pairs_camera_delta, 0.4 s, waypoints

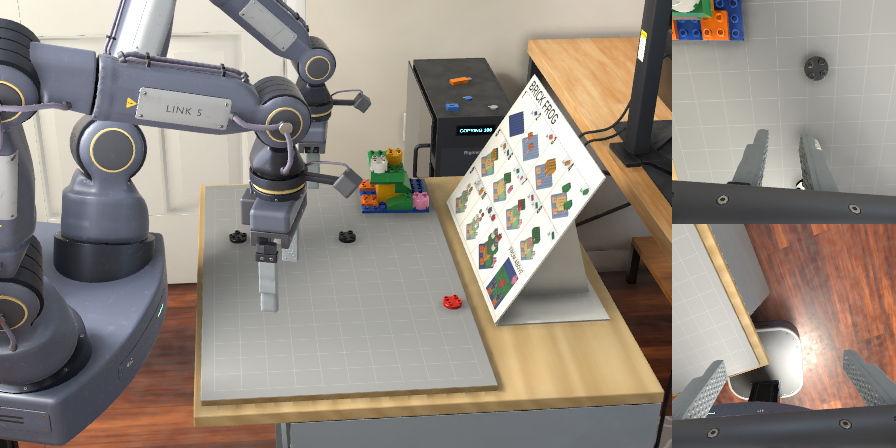R -70 65 1404, -1 87 49, -17 48 -86, 110. L -40 -85 2020, 0 87 49, -3 49 -87, 29. Base. Camera 1031, 1 -87 -49

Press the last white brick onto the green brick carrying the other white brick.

R: position x=+0 y=+0 z=+0 | L: position x=-56 y=+62 z=-13 rotation rx=-0.1 ry=+2.2 rz=+1.4 | base forward=+0 left=+0 turn_left=+0.0
